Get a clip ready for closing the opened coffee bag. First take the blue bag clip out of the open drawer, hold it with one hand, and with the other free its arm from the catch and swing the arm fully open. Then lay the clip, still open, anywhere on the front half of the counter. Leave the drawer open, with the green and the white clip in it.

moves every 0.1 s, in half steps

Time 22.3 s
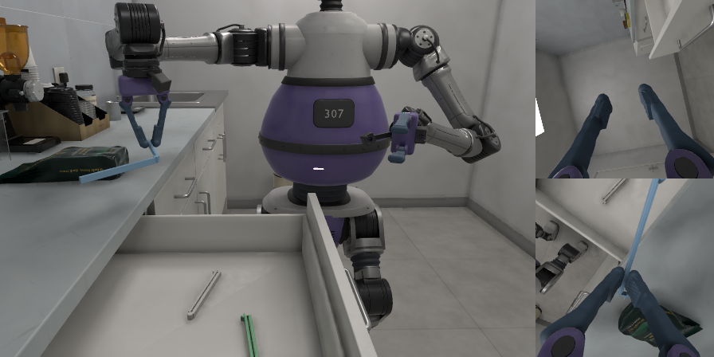C518 R443550433500600500407500464004e414505507 L564549431460500409500600500040e651569524

R416534446498538501500e510506485
R432554455498530501500
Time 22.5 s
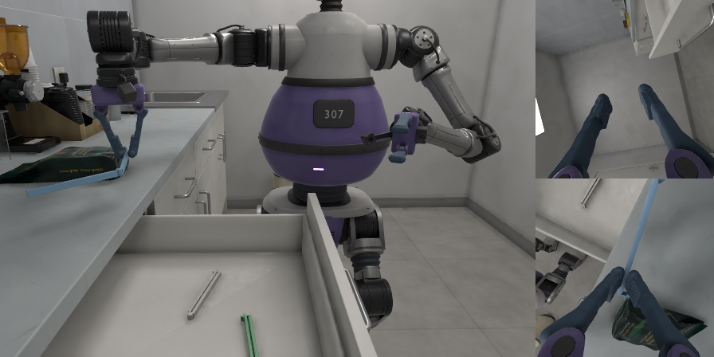C518 R434555427501600501403501477004e415506505 L564549431460500409500600500040e652569524

R452562467498520501500
R473564480499510503500
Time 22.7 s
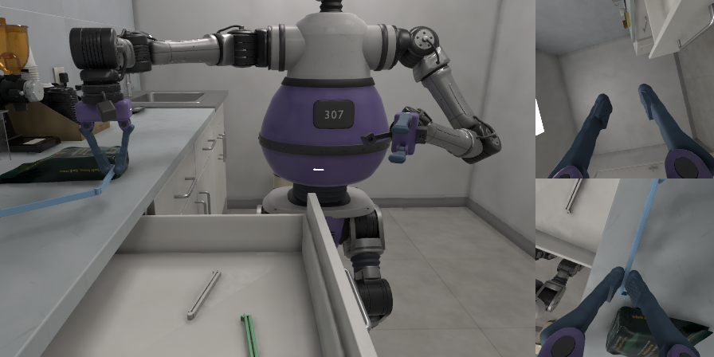C518 R429562424500600501401501484004e417508504 L564549431460500409500600500040e652570524

R487558489
R495544496
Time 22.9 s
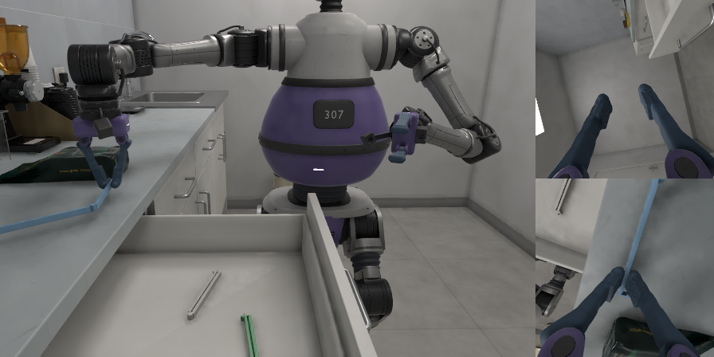C518 R428568424500600501401500484004e418510503 L564549431460500409500600500040e652570524

R499532498
R500520500
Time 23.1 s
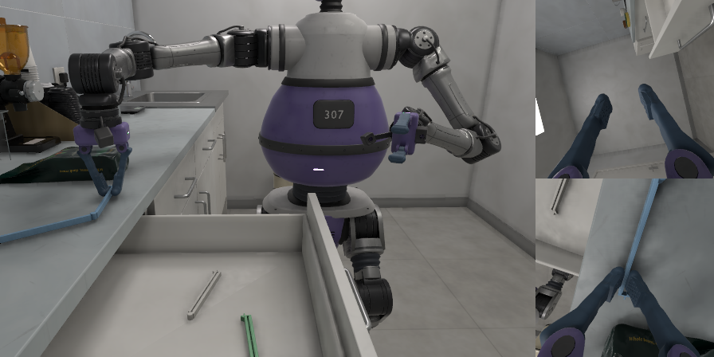C518 R428571423500600500401500484004e418512503 L564548431460500409500600500040e652570524

R500512500
R500506500
